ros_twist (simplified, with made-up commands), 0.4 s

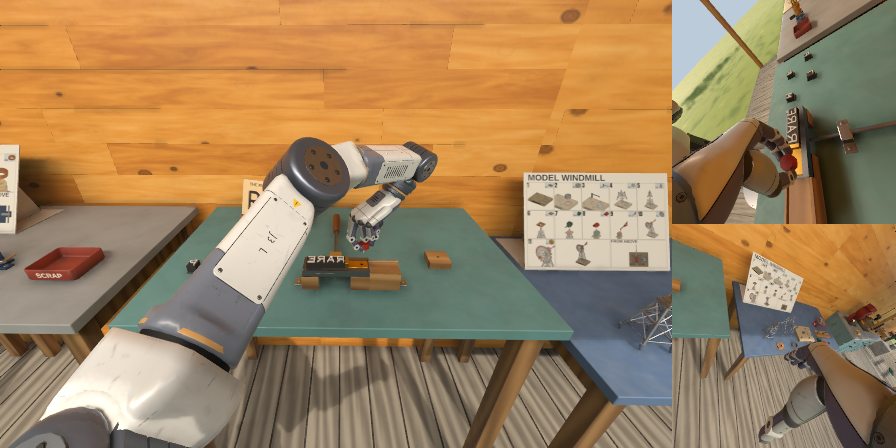R 537 -199 332, 0 0 -100, 100 0 0, 96, tips 15 -12 123, 21 106 124, 4 106 125, -13 107 122, -28 104 102. L 602 408 115, 0 2 -100, 90 -43 0, 18, tips 15 -30 124, 24 -64 125, 6 -62 125, -10 -43 56, -22 -42 51. Head 42 28. Camera 117 61 483, 65 59 -47, 67 -74 0

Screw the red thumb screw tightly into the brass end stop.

right_twist: {linear: {x: 0.000, y: 0.000, z: 0.000}, angular: {x: 0.00, y: 0.00, z: 0.00}}
right_gripper: {position: 0.096}
right_thumb: {thumb_x: 0.000, thumb_y: 0.000, thumb_z: 0.000}
right_index: {index_x: 0.000, index_y: 0.000, index_z: 0.000}
right_middle: {middle_x: 0.000, middle_y: 0.000, middle_z: 0.000}
right_ring: {ring_x: 0.000, ring_y: 0.000, ring_z: 0.000}
right_little: {little_x: 0.000, little_y: 0.000, little_z: 0.000}
left_twist: {linear: {x: -0.028, y: -0.013, z: -0.034}, angular: {x: -0.01, y: -0.01, z: 0.53}}
left_gripper: {position: 0.003}
left_thumb: {thumb_x: 0.000, thumb_y: 0.000, thumb_z: 0.000}
left_index: {index_x: 0.000, index_y: 0.000, index_z: 0.000}
left_middle: {middle_x: 0.000, middle_y: 0.000, middle_z: 0.000}
left_ring: {ring_x: 0.000, ring_y: 0.000, ring_z: 0.000}
left_little: {little_x: 0.000, little_y: 0.000, little_z: 0.000}
head: {pan: 0.00, tilt: 0.00}
